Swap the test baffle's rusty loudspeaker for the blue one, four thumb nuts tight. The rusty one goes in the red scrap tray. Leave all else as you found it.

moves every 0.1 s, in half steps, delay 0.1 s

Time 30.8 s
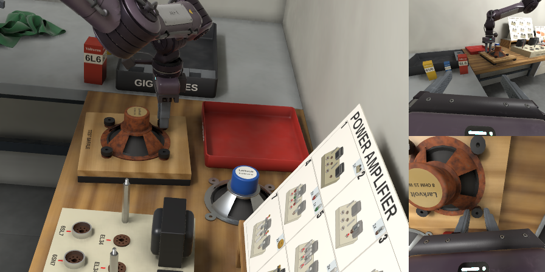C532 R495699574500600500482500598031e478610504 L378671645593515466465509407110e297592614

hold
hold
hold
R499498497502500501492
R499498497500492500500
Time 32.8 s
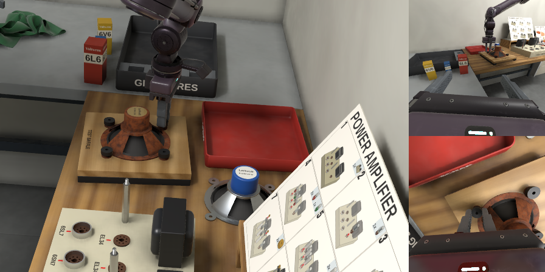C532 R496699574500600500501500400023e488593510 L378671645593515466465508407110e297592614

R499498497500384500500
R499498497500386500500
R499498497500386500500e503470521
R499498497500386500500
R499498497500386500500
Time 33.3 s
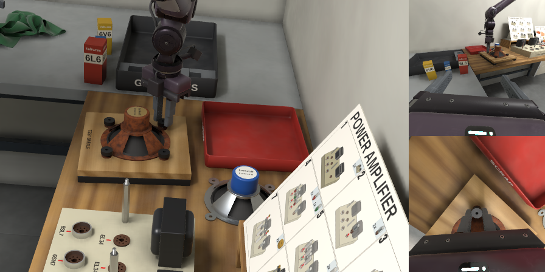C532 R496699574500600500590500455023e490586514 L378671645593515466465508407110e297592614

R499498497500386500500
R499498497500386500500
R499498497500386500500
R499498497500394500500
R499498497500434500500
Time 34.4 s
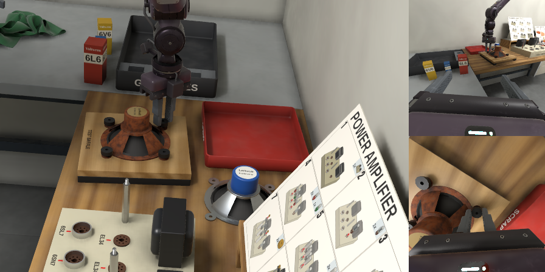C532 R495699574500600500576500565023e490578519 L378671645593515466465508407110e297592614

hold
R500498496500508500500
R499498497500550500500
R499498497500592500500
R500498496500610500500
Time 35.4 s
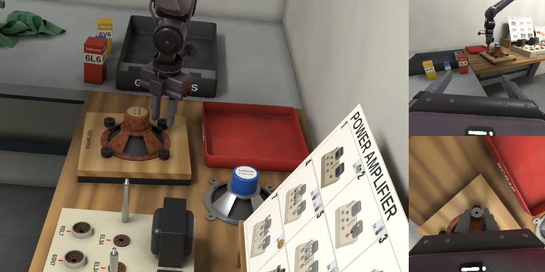C532 R495698574500600500574500433030e489587512 L378671645593515466465508407110e297592614

R500500496500614500500
R501498498500614500500
R499500497500614500500
R499500497500614500500
R499500497500614500500
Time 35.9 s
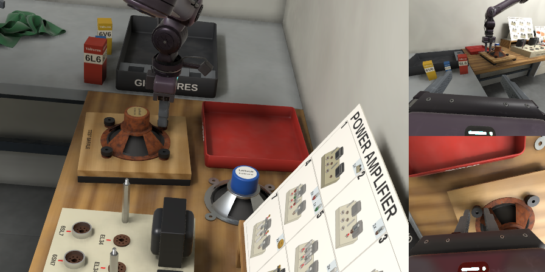C532 R496699574500600500474500403030e487595508 L378671645593515466465508407110e297592614

R499498497500614500500
R498498496500614500500e490518501
R498498499500614500500
R498498499500614500500
R498500496500614500500
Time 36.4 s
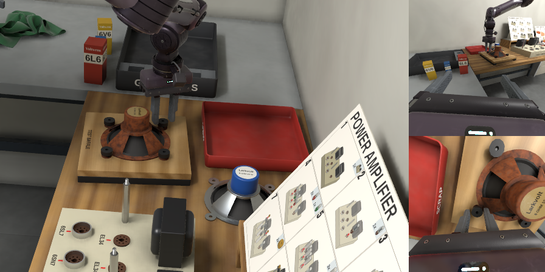C532 R495698574500600500402500478030e484601506 L378671645593515466465508407110e297592614

R500500496500614500500
R500500496500614500500
R501500498500616500500
R498500499502614501500
R499500497502614501500
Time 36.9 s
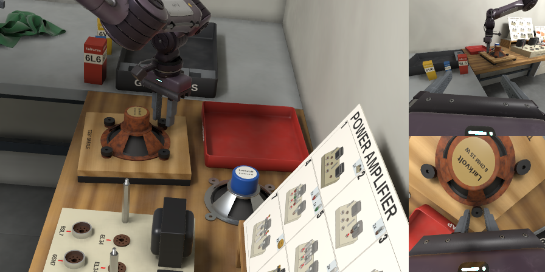C532 R495699574500600500436500577030e480607504 L378671645593515466465508407110e297592614

R500502496500606500500e486516503
R499500497500566500500
hold
R499498497500504500500
R499500497500500500500
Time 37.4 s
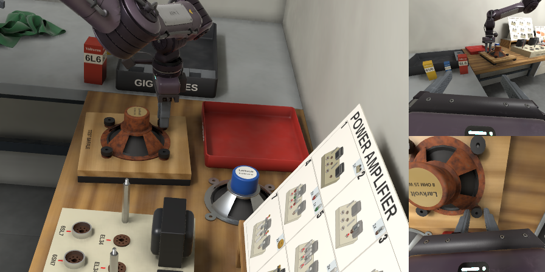C532 R495699574500600500482500598030e478610504 L378671645593515466465508407110e297592614

hold
R499498497500498500486
hold
hold
hold
hold
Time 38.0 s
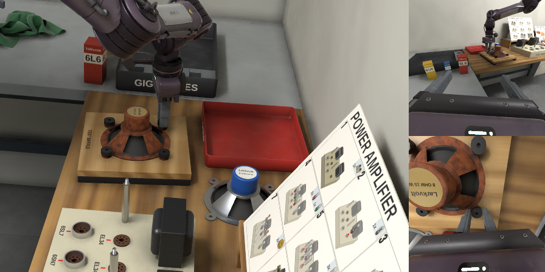C532 R495699574500600500481500598025e478610504 L378671645593515466465508407110e297592614

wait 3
R499498497500492500500
R499498497502452501500
R499498497502410501500
R499498497500390500500
R499498497500386500500
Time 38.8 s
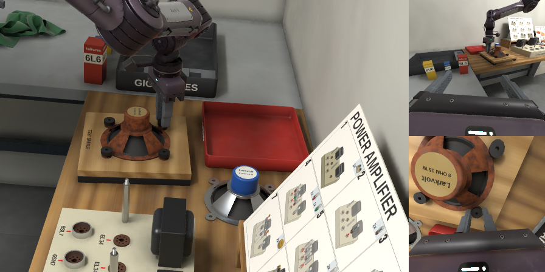C532 R495699574500600500439500580025e480607505 L378671645593515466465509407110e297592614

R499498497502386501500
R499498497502386501500
R499498497500384500500e516472512
R499498497500384500500
R499498497500386500500
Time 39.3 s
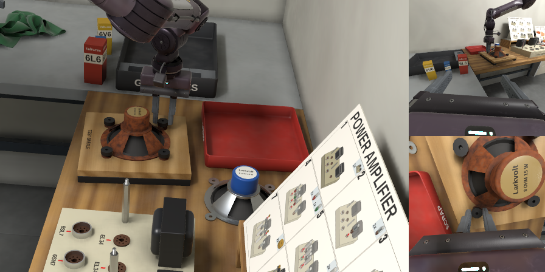C532 R496699574500600500402500482025e485600506 L378671645593515466465509407110e297592614

R499498497500386500500
R499498497500386500500
R499498497500386500500
R499498497500386500500
R499498497502386501500
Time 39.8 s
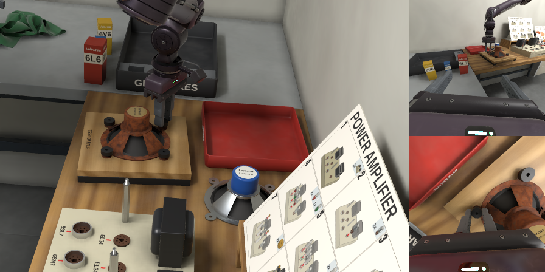C532 R496699574500600500470500405025e487595509 L378671645593515466465508407110e297592614

R499498497500386500500e507472519
R499498497500384500500
R499498497500386500500
R498498496500386500500
R498498496502384501500
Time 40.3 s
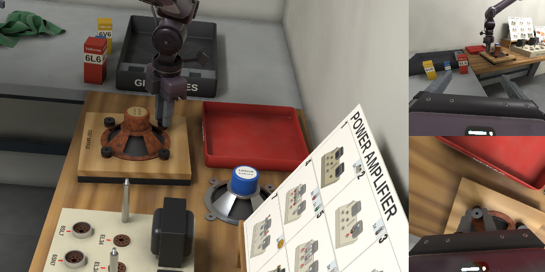C532 R496699574500600500570500429025e489587513 L378671645593515466465508407110e297592614

R499498497502386501500
R499498497500386500500
R499498497500386500500e497470527
R499498497500386500500
R499498497500394500500
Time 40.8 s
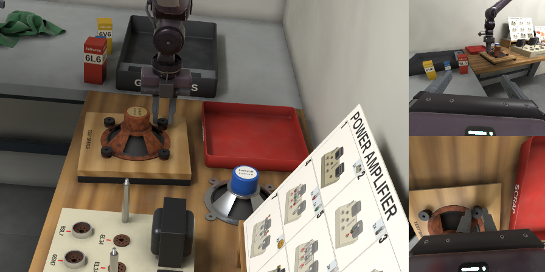C532 R495699574500600500596500530025e490580518 L378671645593515466465508407110e297592614

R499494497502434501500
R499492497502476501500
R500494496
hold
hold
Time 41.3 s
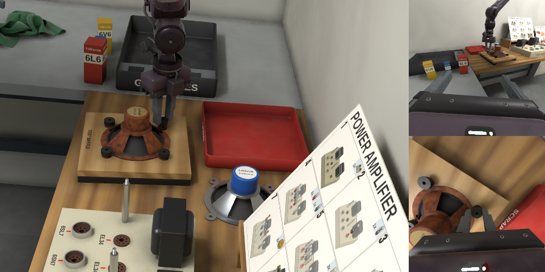C532 R495698574499600500576500566025e490577519 L378671645593515466465509407110e297592614

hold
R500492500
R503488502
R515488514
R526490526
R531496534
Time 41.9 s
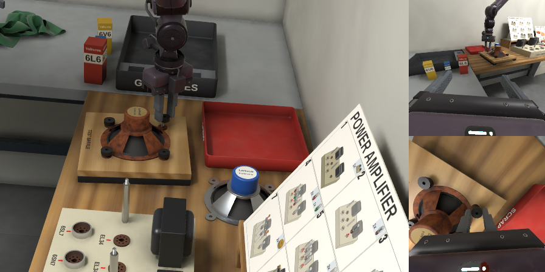C532 R498696577499600500576500565025e489576522 L378671645593515466465509407110e297592614

R531504534
R519512522
R509518508501500498500e478532519
R501520498
R500516496
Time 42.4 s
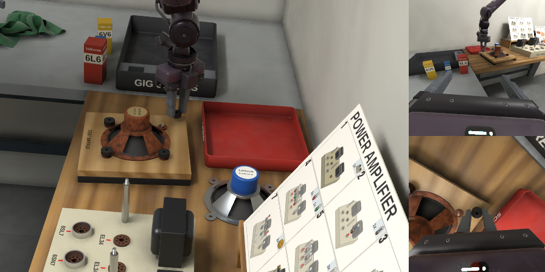C532 R503699584500600500576500565025e483582528 L378671645593515466465508407110e297592614

hold
hold
hold
R499500497500500500510
R499500497500500500506
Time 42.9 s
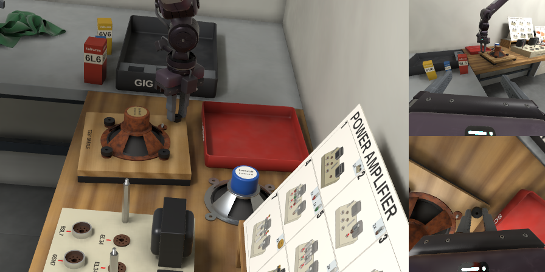C532 R503701584500600500576500565025e483583528 L378671645593515466465508407110e297592614

hold
hold
R500494496500512500500
R499490494500534500500
R499484494500562500500
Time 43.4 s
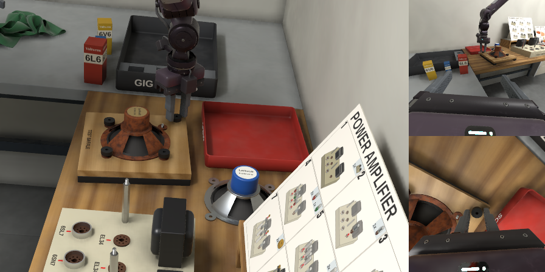C532 R503700584500600500583500556031e483583527 L378671645593515466465508407110e297592614

R498478496500588500500
R500476493500604500500
R502480485500608500500
R504486474500608500500
R505490465500608500500
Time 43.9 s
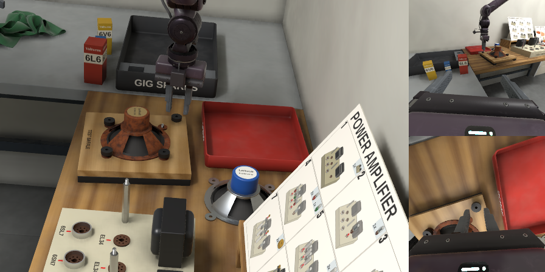C532 R504695581500600500594500465031e487586520 L378671645593515466465508407110e297592614

R506492461500608500500
R506492464502608501500
R506494464500608500500
R506494461500608500500
R508494462500608500500
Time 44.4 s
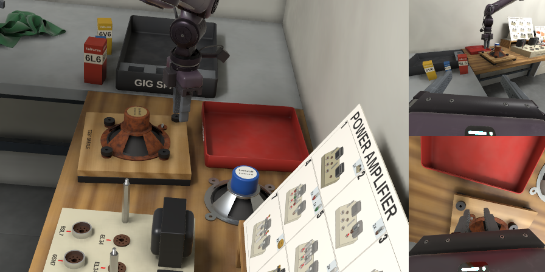C532 R506693571500600500518500402031e490590506 L378671645593515466465508407110e297592614

R508494462500608500500
R506494464500608500500
R505492463499608502500
R504494464502608501500
R502496463500608500500
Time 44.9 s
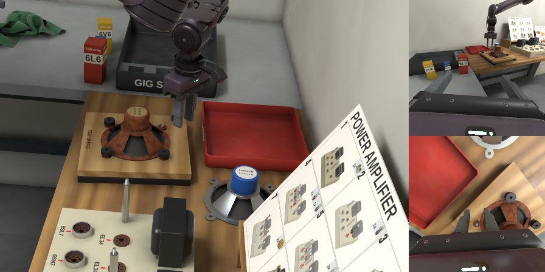C532 R507692562500600500425500434031e491595495 L378671645593515466465508407110e297592614

R495498463500608500500e498510470
R485500467500606500500
R481500467500606500500
R479500465499608502500
R480502468502610501500
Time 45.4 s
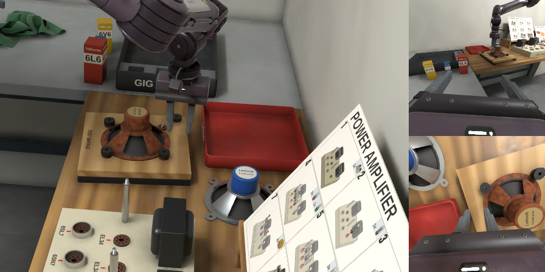C532 R504692553500600500404500529031e489599484 L378671645593515466465508407110e297592614

R481502467500608500500
R481502467500608500500
R482502469500608500500
R482502472502596501500
R486500477502574501500
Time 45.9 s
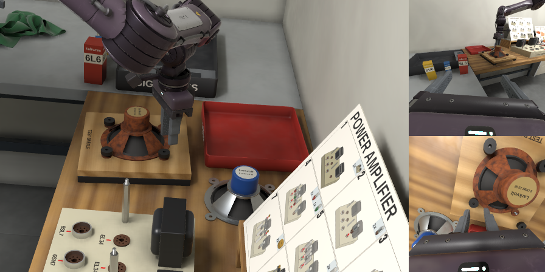C532 R499692545500600500473500596031e485603475 L378671645593515466465508407110e297592614

R492500483500546500500e498500492
R495500492500520500500
hold
hold
hold
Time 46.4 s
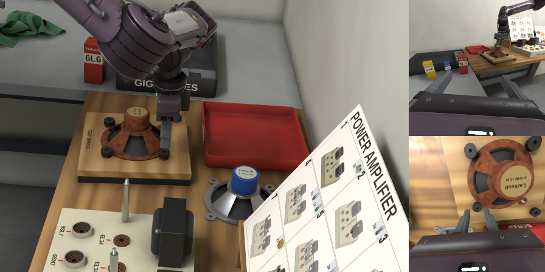C532 R498692543500600500494500600031e485603473 L378671645593515466465508407110e297592614

hold
R501504498
R501512498
R499522497499500502500
R499528497
R498524499
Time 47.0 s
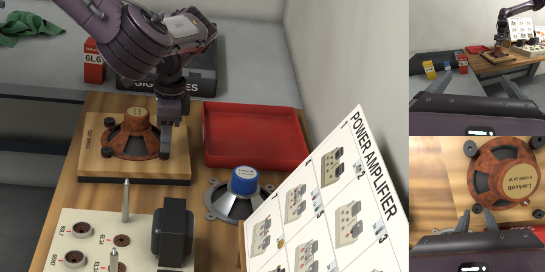C532 R498697543499600500494500600031e484604474 L378671645593515466465508407110e297592614

R499516497
hold
hold
R498500499
hold
hold
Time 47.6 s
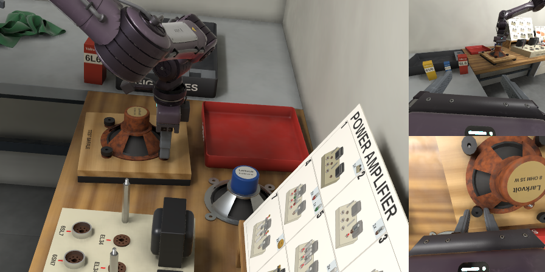C532 R498699543499600500494500600031e483605474 L378671645593515466465509407110e297592614

hold
R499498497500500500486
hold
hold
hold
hold
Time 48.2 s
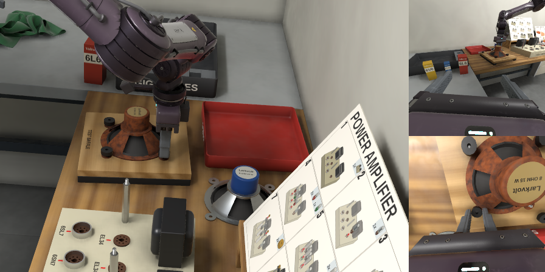C532 R498699543499600500494500600025e483605475 L378671645593515466465508407110e297592614

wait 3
R499498497500474500500
R499498497500428500500
R499498497500396500500
R501498498501386498490
R499498497502386501500
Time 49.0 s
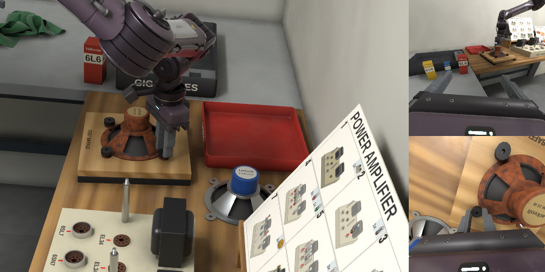C532 R498699543500600500432500573023e486602475 L378671645593515466465508407110e297592614

R499498497502386501500
R499498497500384500500e516478512
R498498499500384500500
R498498499500386500500
R498498499500386500500
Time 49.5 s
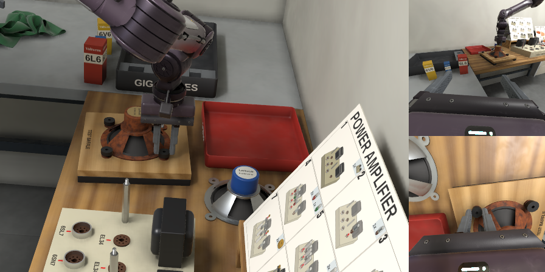C532 R498699543500600500404499473023e489597477 L378671645593515466465508407110e297592614

R498498499502386501500
R498498499502386501500
R498498499500386500500
R498498499500384500500e512480515
R498498499502384501500
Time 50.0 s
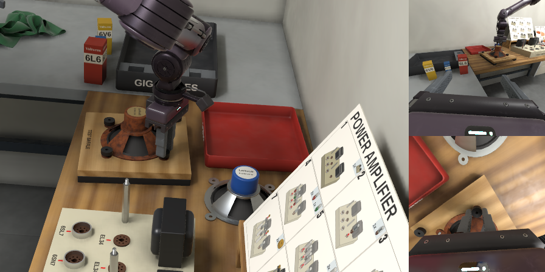C532 R498699543500600499479499402023e492592479 L378671645593515466465509407110e297592614

R498498499502386501500
R498498499502386501500
R499498497502384501500
R499498497502384501500
R499498497502386501500e509480515
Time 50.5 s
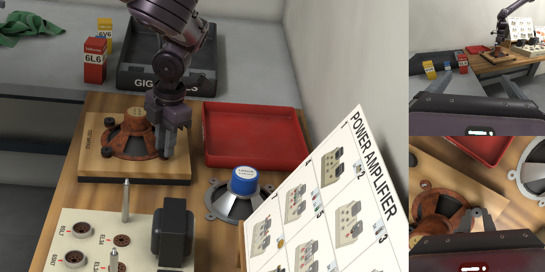C532 R498699543499600500577500437023e494588482 L378671645593515466465508407110e297592614

R499498497500386500500
R499498497500386500500
R499498497502386501500
R499498497502384501500
R499498497500412500500
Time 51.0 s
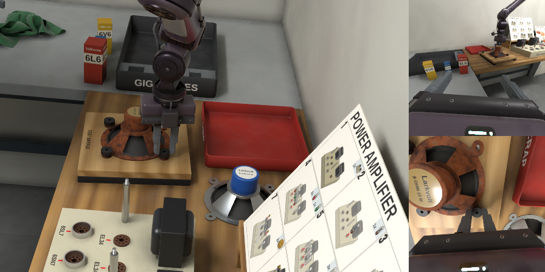C532 R498699543500600500592501539023e496582485 L378671645593515466465509407110e297592614

R499498497500458500500
hold
hold
R499498497500500500510
R499498497500500500507
hold
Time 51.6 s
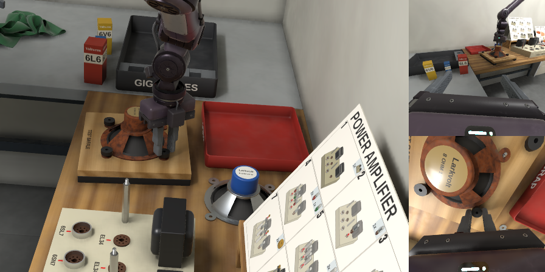C532 R498699543500600500583500556023e496582486 L378671645593515466465508407110e297592614

hold
R499498497500508500500
R499498497500548500500
R499496497500592500500e495512492
R499496497500612500500
